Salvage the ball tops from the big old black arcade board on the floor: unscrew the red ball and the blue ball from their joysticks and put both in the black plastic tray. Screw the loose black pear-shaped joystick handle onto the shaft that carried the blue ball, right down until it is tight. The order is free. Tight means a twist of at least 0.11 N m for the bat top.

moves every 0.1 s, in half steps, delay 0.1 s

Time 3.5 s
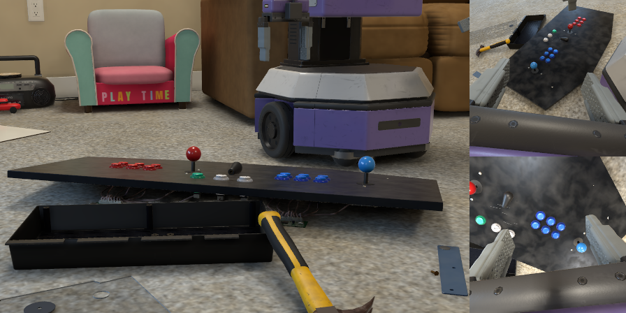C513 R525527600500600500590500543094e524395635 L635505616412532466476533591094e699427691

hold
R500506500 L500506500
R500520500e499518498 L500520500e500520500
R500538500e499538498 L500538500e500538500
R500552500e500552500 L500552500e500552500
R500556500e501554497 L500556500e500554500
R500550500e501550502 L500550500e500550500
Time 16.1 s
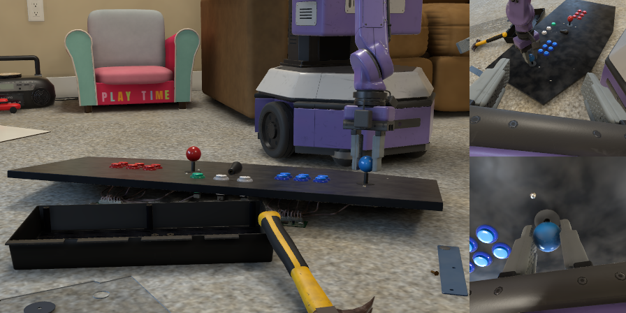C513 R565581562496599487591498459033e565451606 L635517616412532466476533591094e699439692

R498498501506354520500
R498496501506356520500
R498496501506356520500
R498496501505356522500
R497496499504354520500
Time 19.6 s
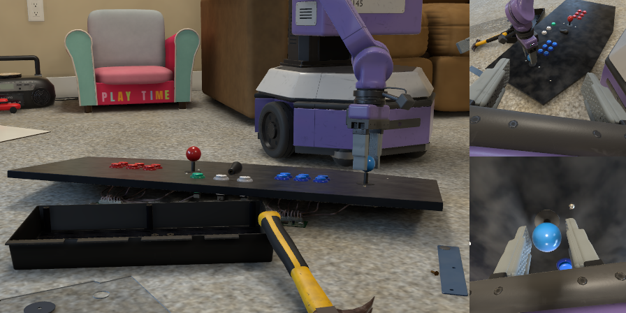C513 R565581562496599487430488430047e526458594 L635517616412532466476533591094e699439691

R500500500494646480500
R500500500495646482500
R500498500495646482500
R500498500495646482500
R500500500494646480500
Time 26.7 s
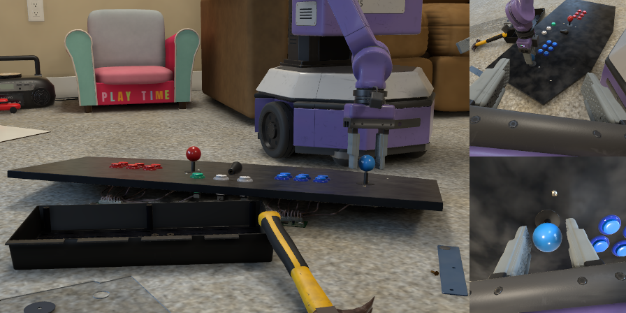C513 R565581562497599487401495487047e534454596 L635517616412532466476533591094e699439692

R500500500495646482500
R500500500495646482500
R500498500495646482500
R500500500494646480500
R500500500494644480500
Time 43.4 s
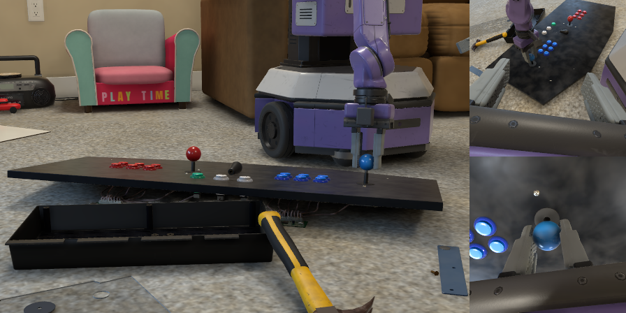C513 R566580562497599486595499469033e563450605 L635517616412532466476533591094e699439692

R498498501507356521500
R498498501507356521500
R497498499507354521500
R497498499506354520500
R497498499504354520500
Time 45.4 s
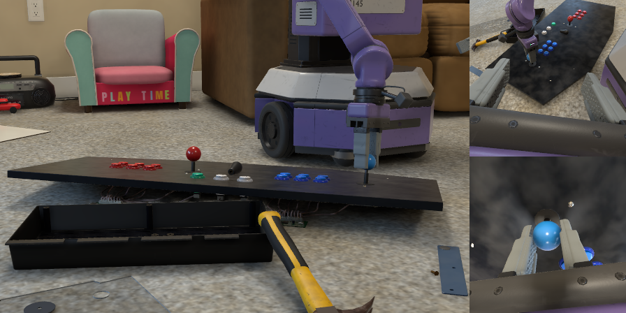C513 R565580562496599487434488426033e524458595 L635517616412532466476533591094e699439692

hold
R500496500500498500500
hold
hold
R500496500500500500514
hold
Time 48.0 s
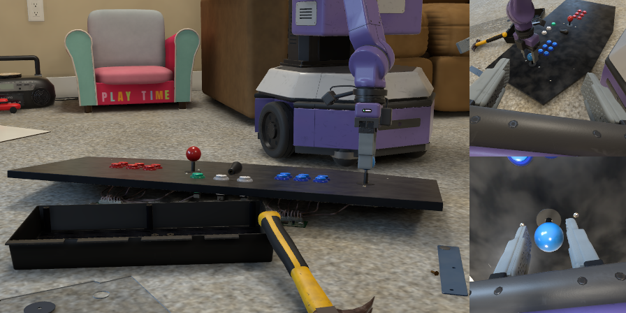C513 R565580562496599487539513591047e552449601 L635517616412532466476533591094e699439691

R500500500495646482500
R500500500495644482500
R500500500494644480500
R501500502494644480500
R498500501494646480500
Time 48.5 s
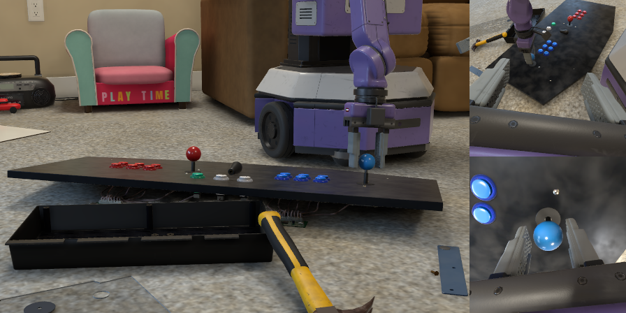C513 R565580562496599487600505506047e560449604 L635517616412532466476533591094e699439691

R500500500494646480500
R500500500494646480500
R502500499494644480500
R500500500495634482460
R500500500496592488460
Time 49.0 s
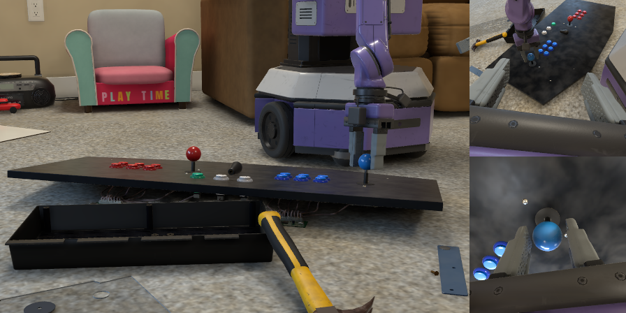C513 R565580562496599487559492420047e567451607 L635517616412532466476533591094e699439691

R500500500499546494460
R500500500499512498490
R500500500500490500490
R500500500501446506490
R500500500505398513500
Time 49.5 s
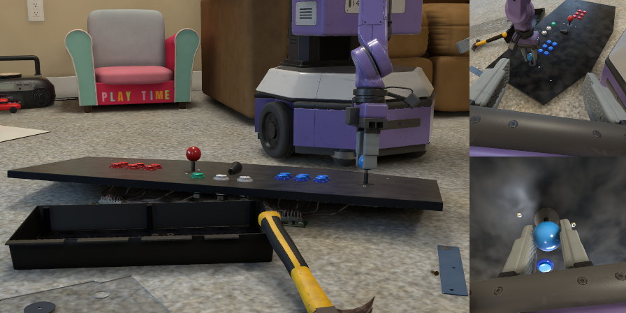C513 R565580562496599487512487402033e570452609 L635517616412532466476533591094e699439691

R500500500505366518500
R500500500506356520500
R500500500506354520500
R500500500507354521500
R498500501507354521500
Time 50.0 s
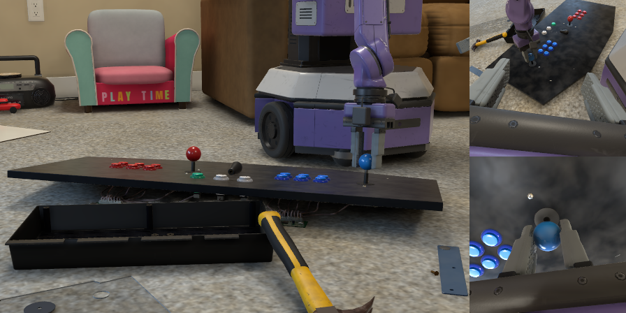C513 R565580562497599486586496449033e564450606 L635517616412532466476533591094e699439692

R498500501506356520500
R498498501506356520500
R498498501506356520500
R497498499505354522500
R497498499505354522500
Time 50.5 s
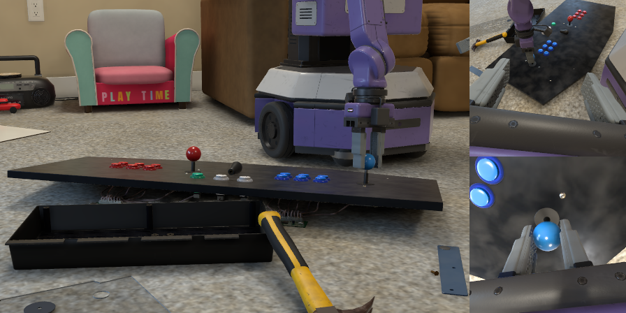C513 R566580562497599487590508543033e557449602 L635517616412532466476533591094e699439692

R497498499505354522500e461500487
R496498497504356520500
R496498497504356520500
R498498496503356519500
R498498496503354519500
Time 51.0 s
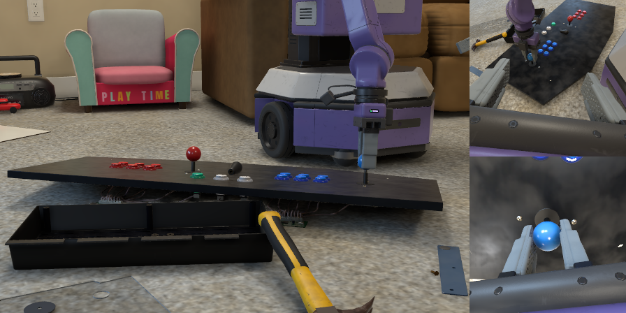C513 R566580563497599488490512599033e547449599 L635517616412532466476533591094e699439691

R499498498503354519500
R501498497505354518500
R501498497505354518500
R501496497505354518500
R500498500505354518500
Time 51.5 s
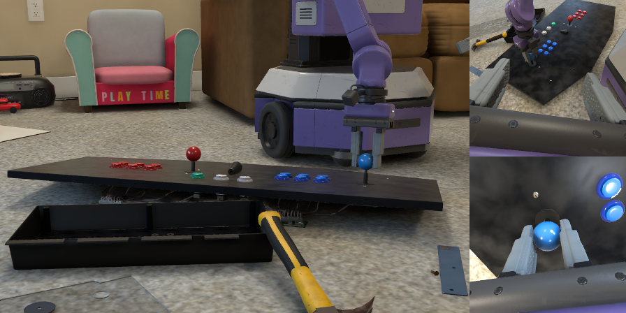C513 R565580562496599487406501535033e536452596 L635517616412532466476533591094e699439691

R500498500505356518500
R500500500506356520500e452524496
R500500500506356520500
R500500500505366518500
R500498500504408512500
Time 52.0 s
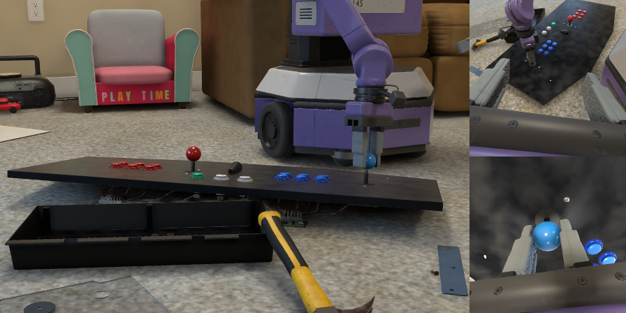C513 R565580562496599487426488433033e525457595 L635517616412532466476533591094e699439692

R500498500503454505500
hold
R500500500500498500500
hold
hold
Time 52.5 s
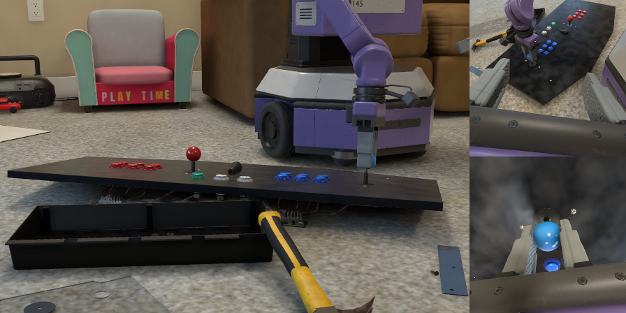C513 R565579562496599487460487409033e522459595 L635517616412532466476533591094e699439692

hold
R499466503
R492436502497504499500e467458515
R458422484492520498500
R416440461486540499500
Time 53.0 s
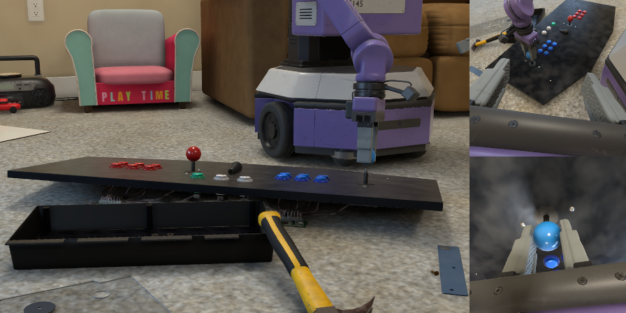C513 R565575563497599487459486410033e521455596 L635517616412532466476533591094e699439692

R383466438482554496500
R369484429478560493500e437488522
R365496425476562493500e436502521
R362500424475562491500e441508520
R363498421474560489500e445512520
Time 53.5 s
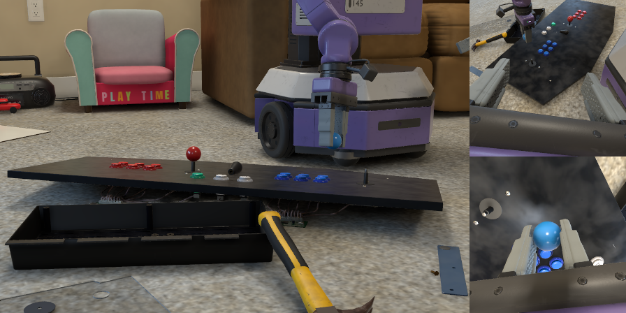C513 R543567551494597476429479433033e506449601 L635517616412532466476533591094e699439691

R363498421475560486500e449516518
R364500423474558485500e450524517
R362508424473558483500e457530514
R365518425472556481500e464544508
R365524425471556479500e472550503
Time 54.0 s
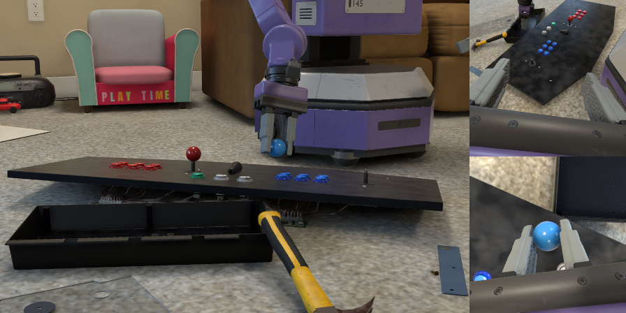C513 R513567533490592462406479475033e495454605 L635517616412532466476533591094e699439692

R369534425471554479500e484564495
R373542427473552478500e495572491
R387542438475544479500e501576488
R409534449480534484500e502568492
R445520466485520490500e503546496
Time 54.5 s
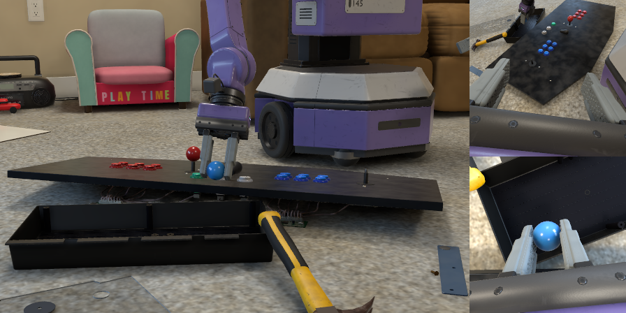C513 R486575518486585449402494517033e491467604 L635517616412532466476533591094e699439692

R474510482
hold
hold
R502500499500500500500
R502504499
R500528496
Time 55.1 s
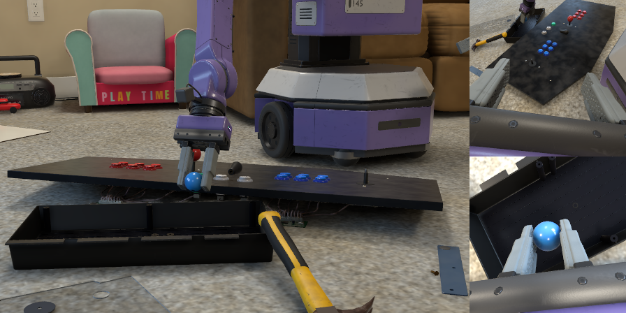C513 R479577513486582445403500526033e491473603 L635517616412532466476533591094e699439692

R500556491
R497586486
R497598481501500502500
R494586485
R494566492500502500513
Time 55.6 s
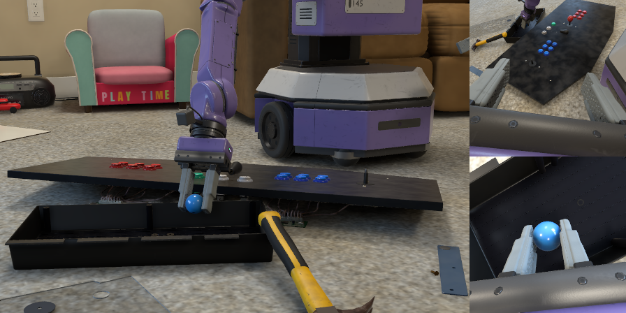C513 R479589511485583445403500526033e496488602 L635517616412532466476533591094e699439692

R494538497500502500500
R497518499
hold
hold
hold
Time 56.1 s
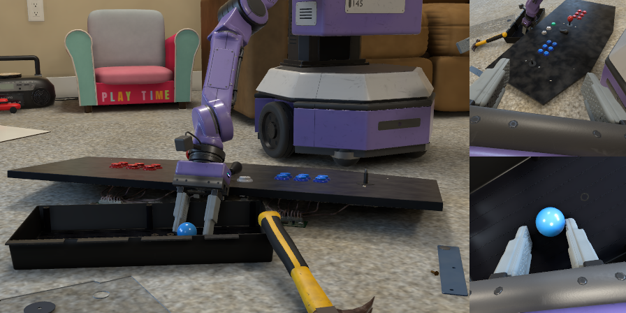C513 R478598510485583446404500527046e501502605 L635517616412532466476533591094e699439691

R500500500
hold
hold
hold
hold
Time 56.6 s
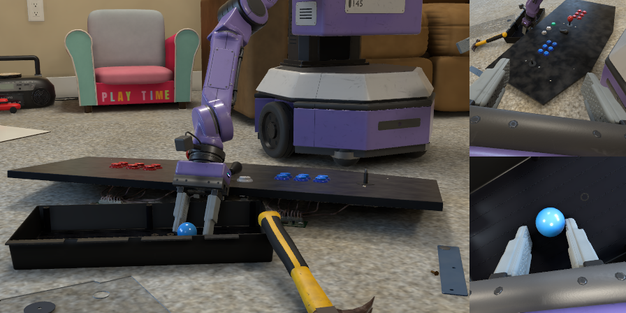C513 R478598510485583446404500527046e501502605 L635517616412532466476533591094e699439692

hold
hold
hold
hold
R504464503
R506428511e449388489
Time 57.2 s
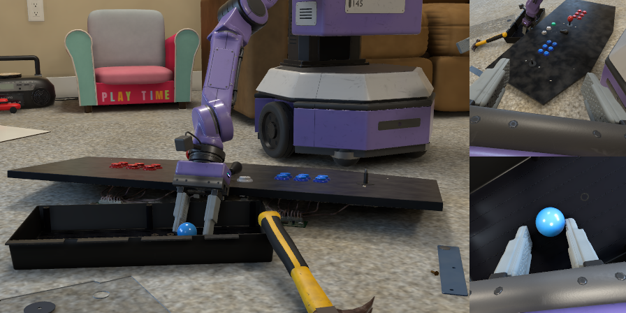C513 R478598510485583446404500527046e501502605 L635517616412532466476533591094e699439692

R503384523499502498500e421346501
R502372538501510493500e408358531
R502382551498538474500e401388557 Le501500502
R503404564495570453503
R502438572491598437500
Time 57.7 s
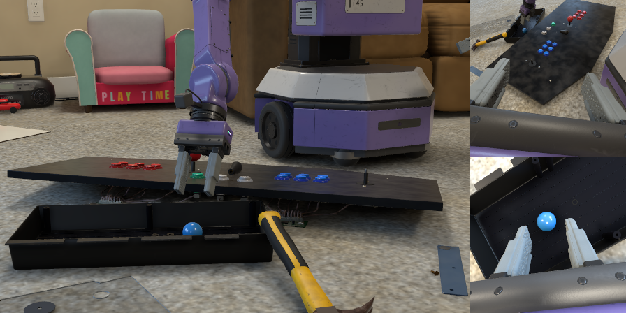C513 R479577515485583446406504533046e486476607 L635517616412532466476533591094e699439691

R500462572493610431500
R499480571493616431500
R497486570493618431503
R496488568492620434500
R496490568493622436500
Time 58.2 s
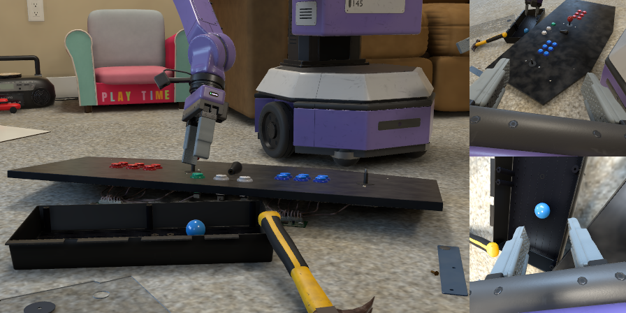C513 R478568530487587453467541585052e469475625 L635517616412532466476533591094e699439692

R496490568495622439500
R496490568496622441503
R494488569497624443500
R494488569498624445500
R494488569497626447500
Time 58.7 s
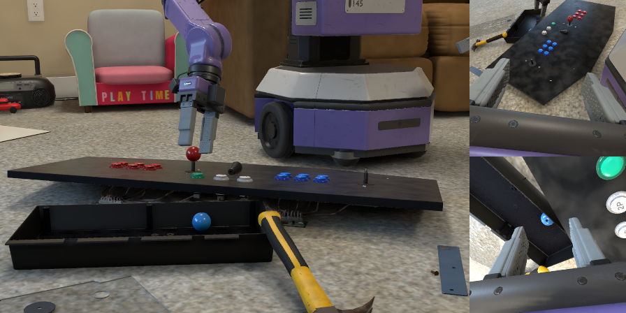C513 R477566545489591461563537568055e462486642 L635517616412532466476533591094e699439692

R494490569498626449503
R494490569500628453500
R494490569501628454500
R494492569500628457500e500520555
R494494569501630459503e502522558
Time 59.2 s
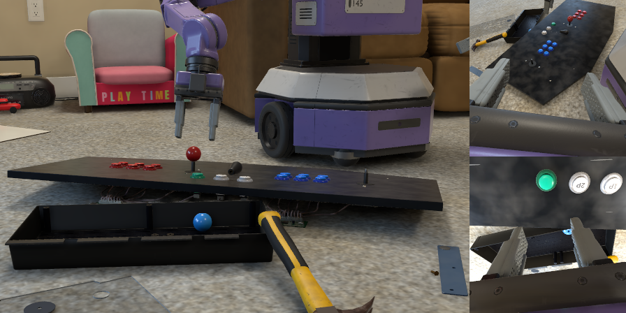C513 R476563559491595469599504484058e460492655 L635517616412532466476533591094e699439692

R494496569502630461500e503520557
R496498568503630462500e503512553
R494502569502632465500e505510552
R494506569503632467500e505506552
R494514569505632470500e507506551
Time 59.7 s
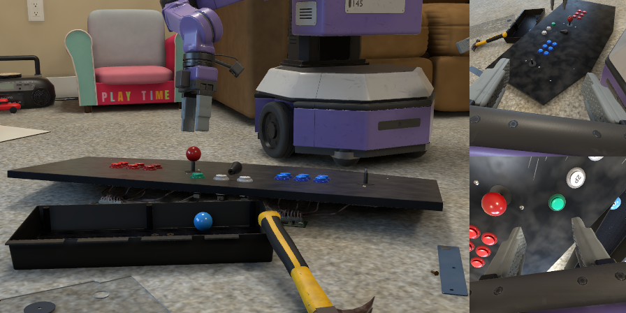C513 R475562574494597477540482410061e460496668 L635517616412532466476533591094e699439692

R495520566504626473500e507502546
R496520552504598482500e507504535
R498514535502566487500
R500508521502540492500
R500508516502530495500
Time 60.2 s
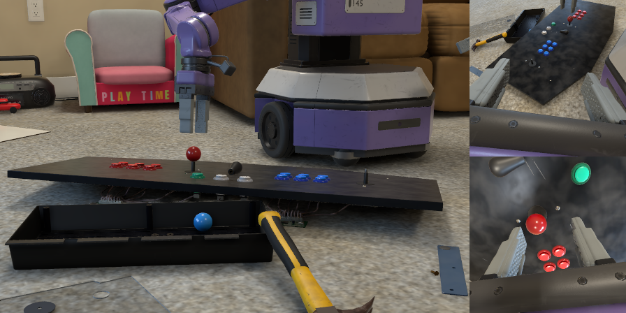C513 R474566587495599485457484411061e462497677 L635517616412532466476533591094e699439692

R497508515503528496500
R497508515501528497500e504506512
R491504516501530497500e532562526
R496506514500526496500e571626530
R503506510500518496500e570622521
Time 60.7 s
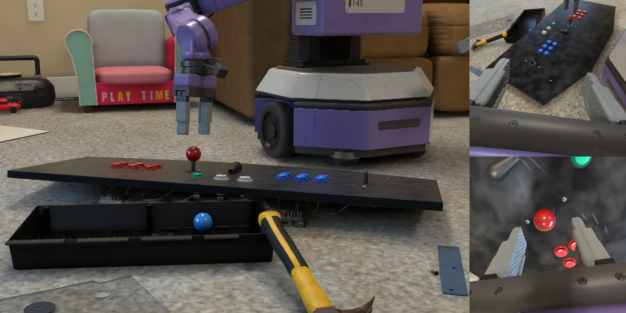C513 R473567590495599487438487423061e463499680 L635517616412532466476533591094e699439692

Re546574505
hold
hold
hold
hold
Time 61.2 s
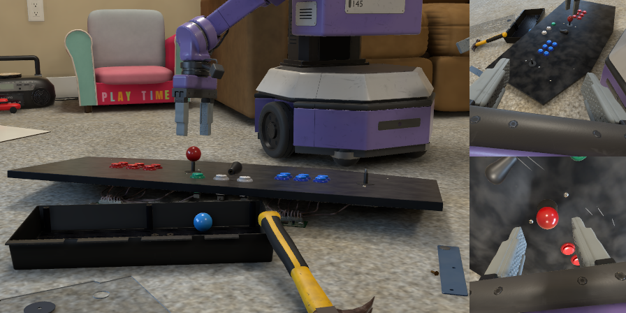C513 R473568592496599487432488428061e472515683 L635517616412532466476533591094e699439692

hold
hold
R499518498500500500497e493490495
R499538494502500499495e485482490
R498556492e480476484
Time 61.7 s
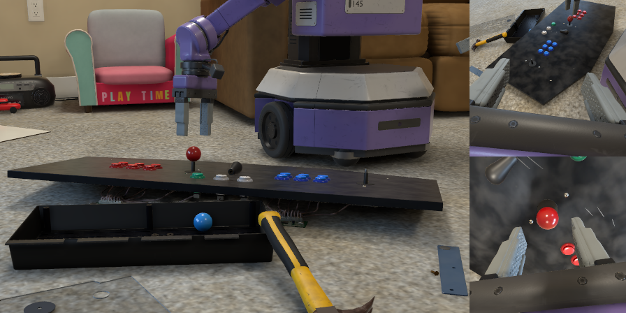C513 R473568592496599487432488428058e472515683 L635517616412532466476533591094e699439692

R498560492e481478481
R497554495e484482483
R498542496e489486488
R499524498e494492492
hold
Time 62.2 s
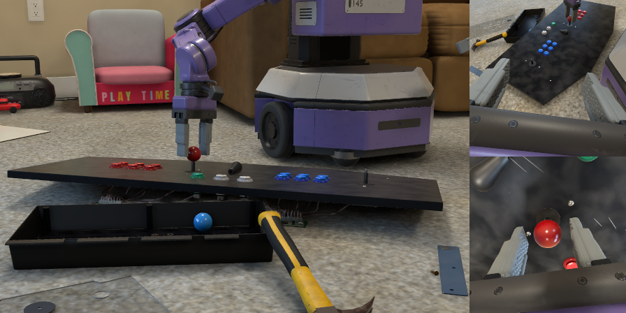C513 R473580590497599488432489428056e468510679 L635517616412532466476533591094e699439692

hold
R499500498498500501460
R499500498500500500460
R500500500500500500461
hold
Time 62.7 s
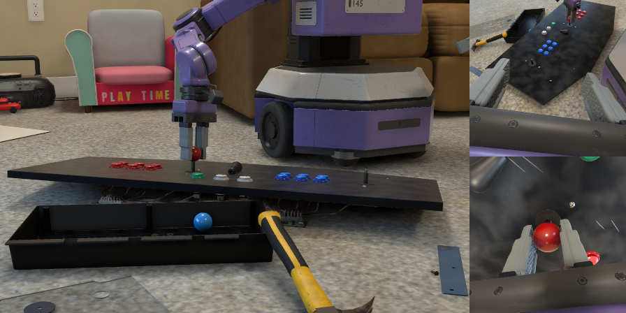C513 R473582590496599488432488428033e468510679 L635517616412532466476533591094e699439692

hold
hold
R497498499502452508500e468446483
R500500500505402513500
R500498500505362518500
R500498500505354518500e482462487
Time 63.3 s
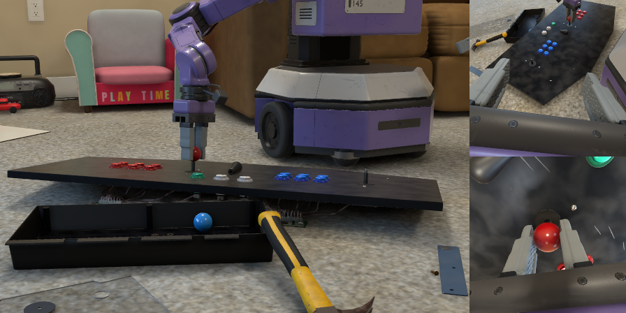C513 R473582590496599488450488414033e464503676 L635517616412532466476533591094e699439692

R500498500507354517500e488474490
R500498500508354519500
R500498500508354519500e494484492
R500498500507354517500
R501498502507354517500e495486496
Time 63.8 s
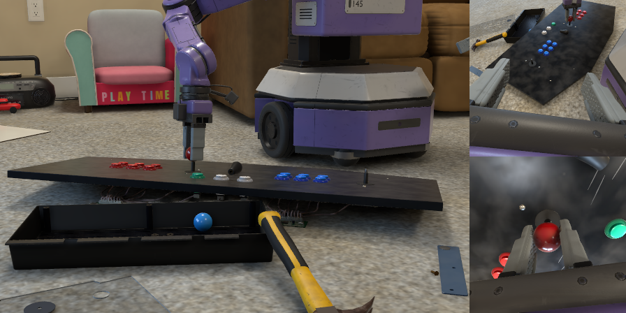C513 R473582590496599488555492417033e461497674 L635517616412532466476533591094e699439692

R501498502507352517500
R501498502506352520500e494484494
R500498500506352520500e494486494
R500498500506354520500
R500498500507354517500e496488493
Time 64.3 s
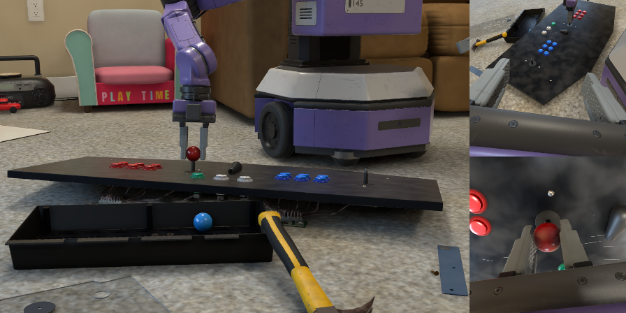C513 R473581590496599487599506511033e460493672 L635517616412532466476533591094e699439692

R500498500508354519500
R501498502508354519500e497490495
R501498502506354520500
R501496502507354517500e498492496
R501496502507354517500
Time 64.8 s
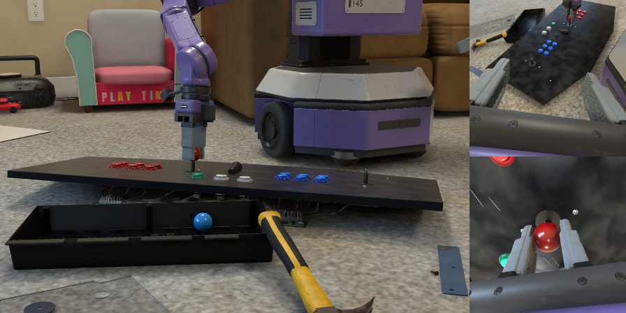C513 R473581590496599487534513593033e459490671 L635517616412532466476533591094e699439692

R501496502508354519500e497490495
R499496503508354519500
R499496503508354519500e497490495
R498496501508354519500
R498496501506354520500e499494498
